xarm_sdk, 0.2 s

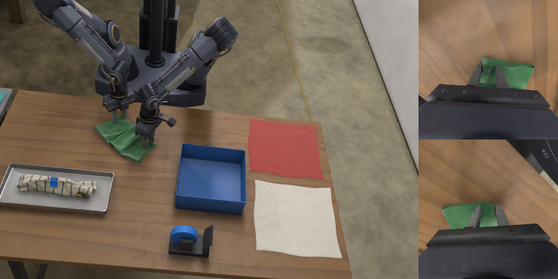R 316 -98 14, 0 0 -100, -65 76 0, 32. L 424 28 14, 1 0 -100, 91 -42 1, 30. Base. Camera 1541 139 1248, -68 7 -73, -3 99 12
right.set_servo_cartesian([315.5, -97.7, 14.3, -179.8, 0.0, -139.8])
right.set_gripper_position(244)
left.set_servo_cartesian([424.1, 28.0, 14.3, 179.4, -0.1, 65.0])
left.set_gripper_position(233)
base.move(0.0, 0.0, 0.0)

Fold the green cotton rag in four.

right.set_servo_cartesian([318.5, -102.0, 12.8, -179.8, -0.1, -139.8])
right.set_gripper_position(218)
left.set_servo_cartesian([428.9, 26.0, 13.0, 180.0, -0.1, 65.0])
left.set_gripper_position(206)
